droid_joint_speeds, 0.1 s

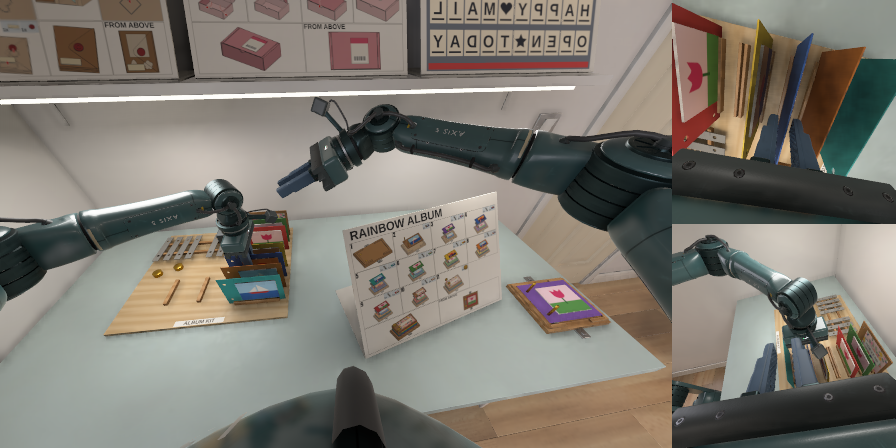R joints 99 16 -95 74 -30 50 -62, 490 131 340, -17 86 -48, 98 19 0, 20. L joints 77 49 -88 90 -101 81 -38, 510 270 98, 6 1 -100, -98 -17 -6, 16. Torso joints 439. Base. Head 4 39. Camera 115 6 558, 78 5 -63, 7 -100 0

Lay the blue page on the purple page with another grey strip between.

[0.00, 0.00, 0.00, 0.00, 0.00, 0.00, 0.00, 0.82, 0.00, 0.00, 0.00, 0.00, 0.00, 0.00, 0.00, 1.00, 0.000, 0.000, 0.000, 0.00, 0.00, 0.00]
